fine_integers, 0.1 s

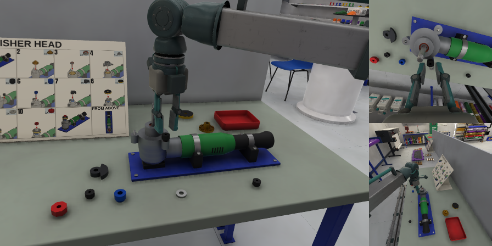R 738 -522 139, 0 0 -100, -97 -26 0, 24. Base. Camera 846 -4 403, -25 -86 -44, -97 25 7
73847,-52216,13942,-24950,19090,-48,2363,0,0,0

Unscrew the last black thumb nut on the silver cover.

73854,-52218,13945,-16922,26481,-45,2366,-20,0,0
